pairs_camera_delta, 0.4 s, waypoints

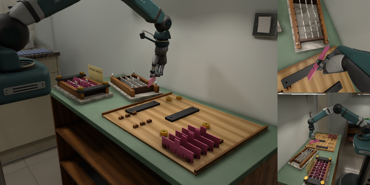R 74 -75 1112, -28 92 -26, 35 35 87, 0, tips 36 57 116, 20 45 119, 5 40 110. Base. Camera 1254, -1 -94 -33

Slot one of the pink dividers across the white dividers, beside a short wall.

position x=-57 y=-33 z=+98 rotation rx=-0.1 ry=+17.5 rz=+5.4 thumb thumb_x=-5 thumb_y=+4 thumb_z=-1 index index_x=+0 index_y=-3 index_z=-1 middle middle_x=+0 middle_y=+0 middle_z=+0 | base forward=+0 left=+0 turn_left=+0.0
